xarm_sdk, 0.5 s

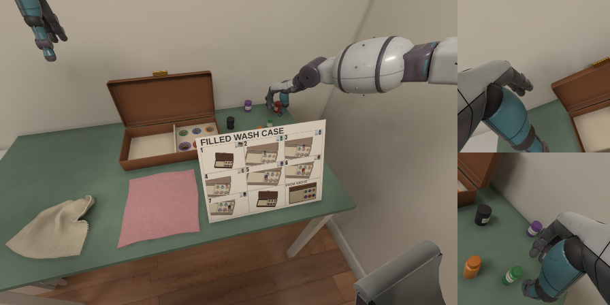R 788 -525 123, 2 1 -100, 99 16 2, 44, tips 21 26 153, 30 90 155, 6 90 154. L 850 171 476, 0 0 -100, -100 0 0, 119, tips 22 14 152, 30 -130 154, 6 -130 154. Base. Head -23 48. Camera 182 -31 654, 62 -26 -74, -39 -92 0
right.set_servo_cartesian([787.7, -524.6, 123.1, 178.6, -0.3, 99.4])
right.set_gripper_position(314)
right.move_thumb(21.3, 25.8, 153.1)
right.move_index(29.7, 90.1, 154.7)
right.move_middle(6.0, 90.1, 154.5)
left.set_servo_cartesian([849.9, 171.0, 476.3, -179.9, 0.0, -90.0])
left.set_gripper_position(850)
left.move_thumb(21.6, 13.6, 151.9)
left.move_index(29.9, -129.6, 153.6)
left.move_middle(5.8, -130.1, 154.5)
base.move(0.0, 0.0, 0.0)
head.move(-23.0, 47.9)

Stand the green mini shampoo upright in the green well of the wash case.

right.set_servo_cartesian([784.0, -509.2, 74.9, 179.0, -0.6, 99.4])
right.set_gripper_position(311)
right.move_thumb(21.5, 26.6, 152.8)
right.move_index(29.6, 90.3, 154.7)
right.move_middle(5.9, 90.0, 154.5)
left.set_servo_cartesian([849.8, 170.8, 476.5, -179.9, 0.0, -90.0])
